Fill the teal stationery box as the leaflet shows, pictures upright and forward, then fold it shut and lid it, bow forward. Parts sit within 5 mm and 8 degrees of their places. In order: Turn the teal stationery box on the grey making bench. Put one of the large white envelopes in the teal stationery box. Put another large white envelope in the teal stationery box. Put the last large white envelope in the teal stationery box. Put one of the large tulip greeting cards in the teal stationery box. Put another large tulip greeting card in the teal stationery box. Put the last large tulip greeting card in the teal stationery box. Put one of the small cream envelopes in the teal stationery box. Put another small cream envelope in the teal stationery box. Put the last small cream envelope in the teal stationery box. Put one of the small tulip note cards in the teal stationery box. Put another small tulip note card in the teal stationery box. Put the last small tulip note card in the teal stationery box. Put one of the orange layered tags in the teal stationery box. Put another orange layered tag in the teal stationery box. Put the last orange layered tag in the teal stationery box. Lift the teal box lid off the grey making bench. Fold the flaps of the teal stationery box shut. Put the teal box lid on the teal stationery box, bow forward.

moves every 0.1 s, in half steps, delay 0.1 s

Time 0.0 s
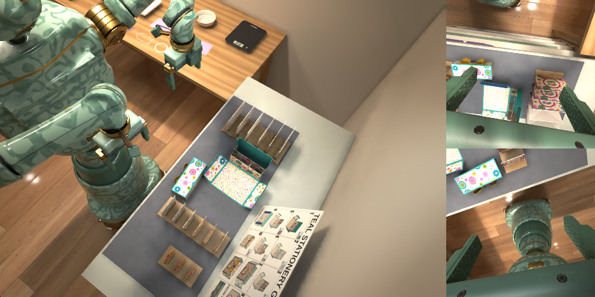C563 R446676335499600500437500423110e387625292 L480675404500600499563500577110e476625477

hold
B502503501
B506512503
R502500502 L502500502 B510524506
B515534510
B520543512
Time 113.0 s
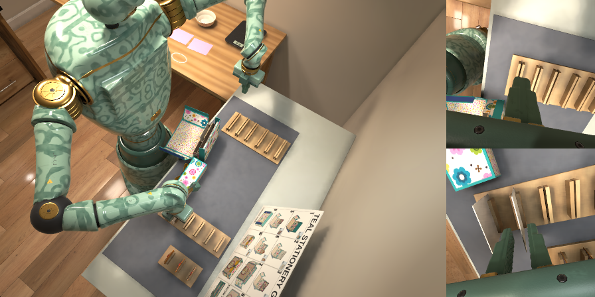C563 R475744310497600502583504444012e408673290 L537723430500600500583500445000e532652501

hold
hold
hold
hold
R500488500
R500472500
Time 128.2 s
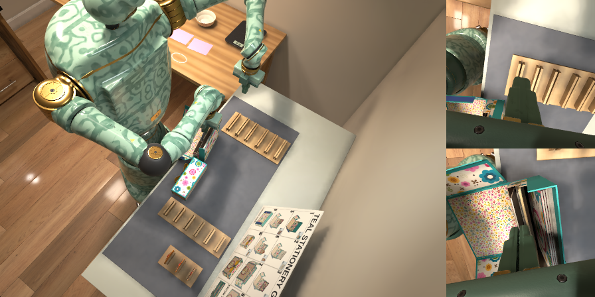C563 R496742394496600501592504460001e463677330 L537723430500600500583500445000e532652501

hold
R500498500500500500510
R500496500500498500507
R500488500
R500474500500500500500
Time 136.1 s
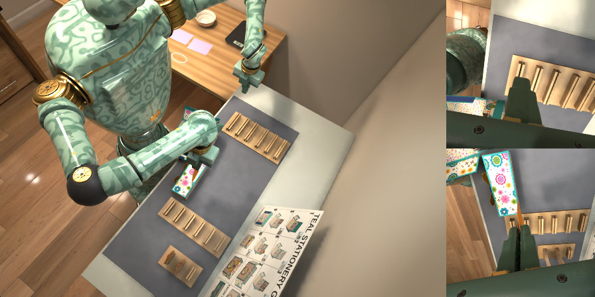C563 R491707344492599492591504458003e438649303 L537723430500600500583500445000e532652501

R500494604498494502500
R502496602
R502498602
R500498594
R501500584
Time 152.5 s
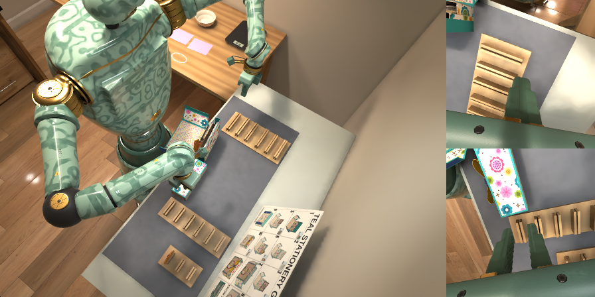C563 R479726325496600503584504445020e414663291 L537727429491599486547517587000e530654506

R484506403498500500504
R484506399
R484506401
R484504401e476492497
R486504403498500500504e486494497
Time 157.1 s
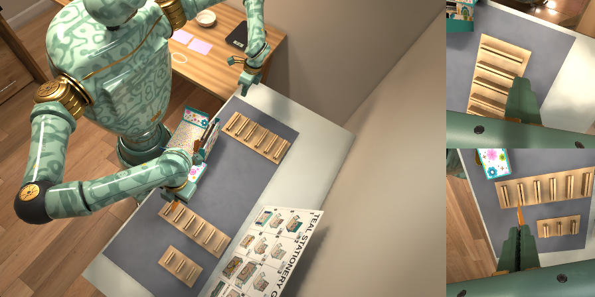C563 R478705321493600495588503453003e414651292 L537727429491599486547517587000e530656507

R514492605498494502500
R512492605498494502500
R512494605500494502500
R514494607500494502500
R514492607498494502500
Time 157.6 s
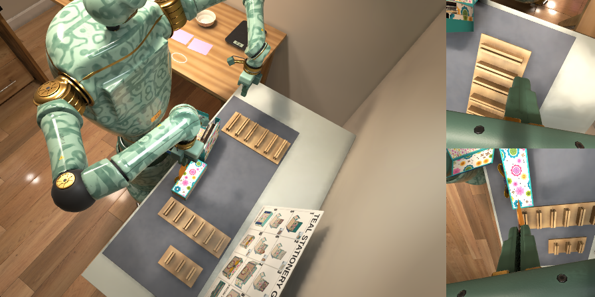C563 R481704347492599492590504457003e433649300 L537727429491599486547517587000e530656507

R514492605498494502500
R514496603498496500500
R514498603500498500500
R512498599
R512498589
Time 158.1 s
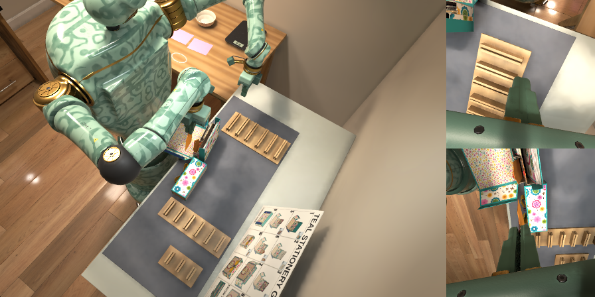C563 R485702375491599490592504460003e453648317 L537727429491599486547517587000e530656507

R509500562
R504500538
R501500516
hold
hold
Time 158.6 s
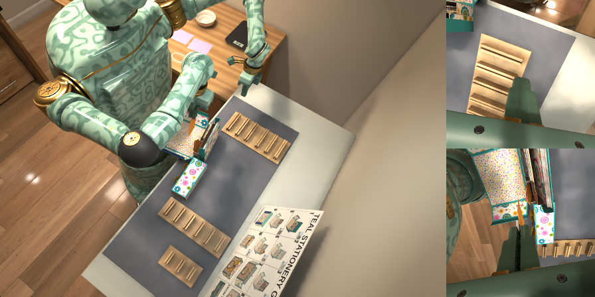C563 R486702384491599490592504460003e459649324 L537727429491599486547517587000e530656507

R500498502
hold
R500506500
R498518498
R498534498
R500554496
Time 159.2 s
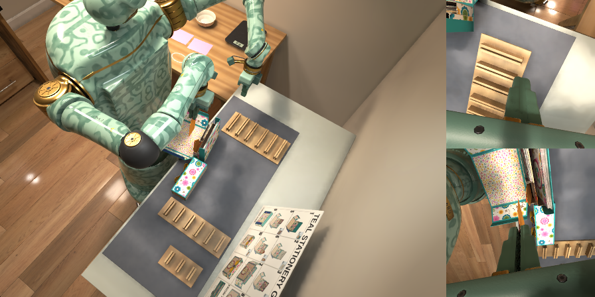C563 R486706384491599490592504460003e459651324 L537727429491599486547517587000e530656507

R500566496
R500568496
R506556494
R516536491
R522518489
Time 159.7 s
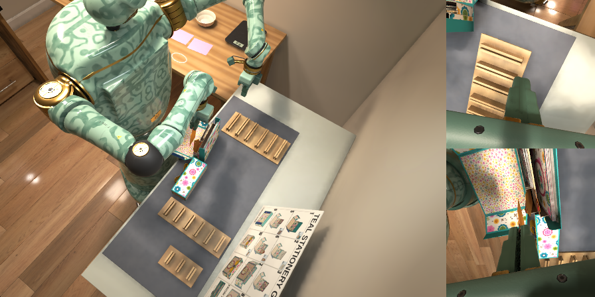C563 R487722383491599490592505460003e460661323 L537727429491599486547517587000e530656507

R522506491
R516504495
R506512498
R500518502
R500516504
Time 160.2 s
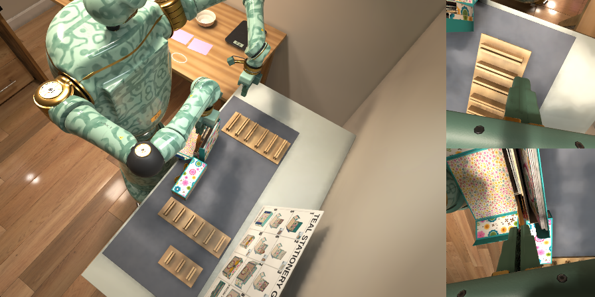C563 R492725381491599490592504460003e461663323 L537727429491599486547517587000e530656507

R500518502504500498500
R496524496510500494500
R492530490512500494500
R491538486514500495500
R492536490510500494500
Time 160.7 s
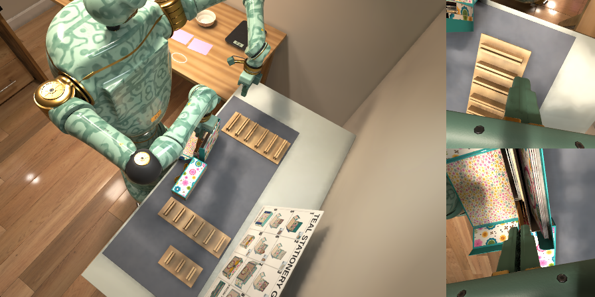C563 R491732380494600498592504460003e456671318 L537727429491599486547517587000e530656507

R496526496
R498514500
R500506502
hold
hold
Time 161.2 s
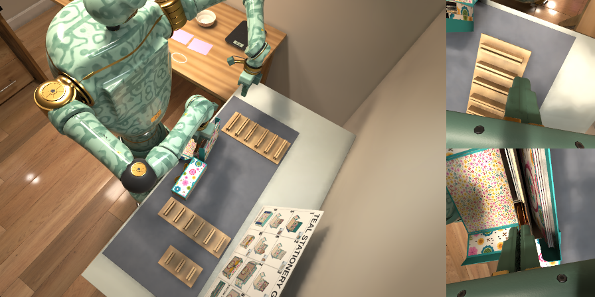C563 R490737380496600501592504461003e455674317 L537727429491599486547517587000e530656507

R498498500
R498498500500500500510 L496502500498496504500
R498498500500500500506 L492506500496488512500
R500492500 L486510501493480518500
R500482500 L484514501491476522500
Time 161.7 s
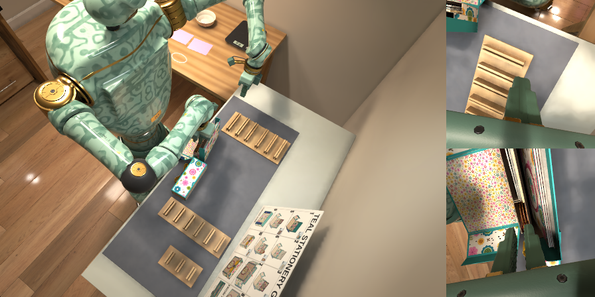C563 R490737379496600501592504461008e455673317 L535729429484597482537523590000e529658508

R500466498 L484514501491474524500
R500450498 L482514499491474524500
R493450478500502500513 L482514499491474524500
R482462443500504500500 L482514499491472524500
R473482417500506498519 L482512497491474524500
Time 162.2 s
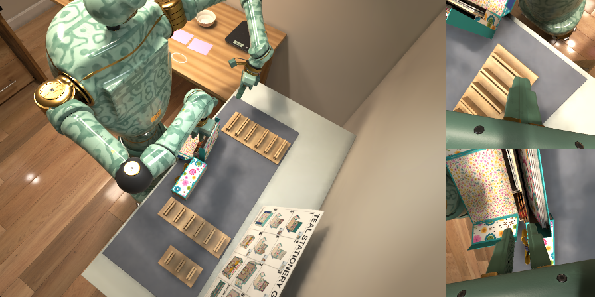C563 R489726373497600501591504459021e451666311 L531733429469589467507536593000e526662513

R468498405500506498500 L482512497491474524500
R468512403498506498519 L482514499491474524500
R472522407498506498500 L482512499491474524500
R473538413498506500515 L480512501491472524500
R475554419498506500500 L480512501491472524500
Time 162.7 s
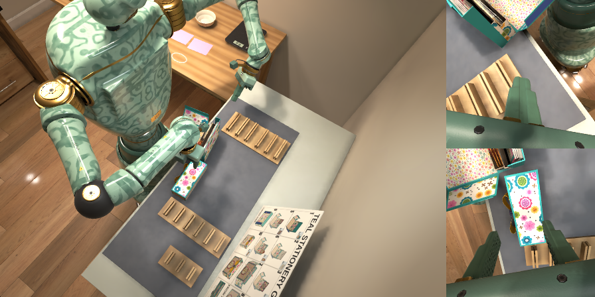C563 R481730347499600501589501454072e429668296 L526737429460578451474542587000e522666518

R477564429498504498510 L478512501491474524500
R480562439498504498500 L476512503491474524500
R486548455 L480508503493480518500
Le488514510
R498504498
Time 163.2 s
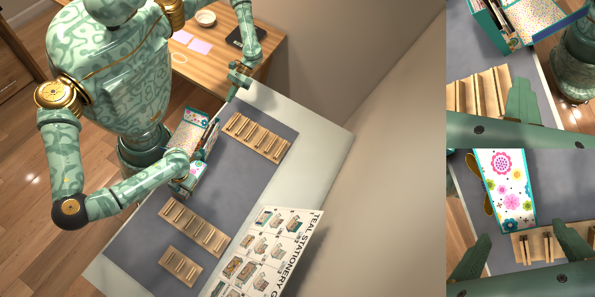C563 R477744334500600500587501451082e418674293 L521740429459567438451541577000e518669523

L500502502e494512504
Le494514504
hold
R500498500 L500498502e494508504
Le492514506
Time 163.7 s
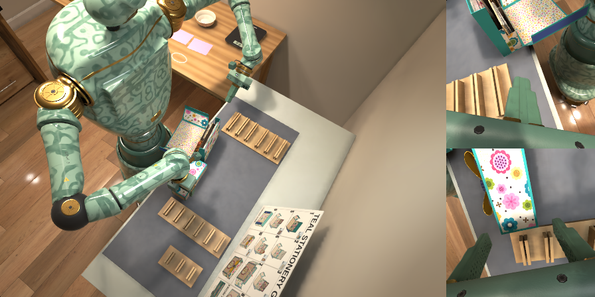C563 R477744334500600500587500451082e418674293 L521740429459567438452541577000e517672523

hold
Le494512504
hold
L500500500e496514500
Le494516502
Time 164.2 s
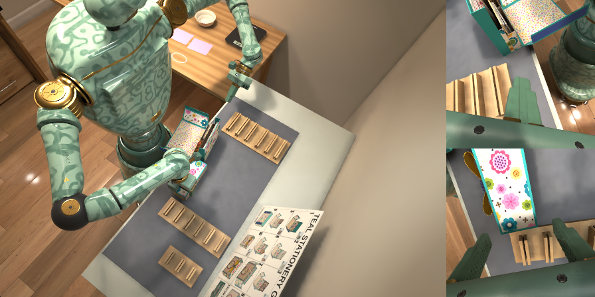C563 R477744334500600500587500451082e418674293 L521740429458567438451541577000e515675524

Le492518504
hold
Le492520502
Le488526504
Le486530503
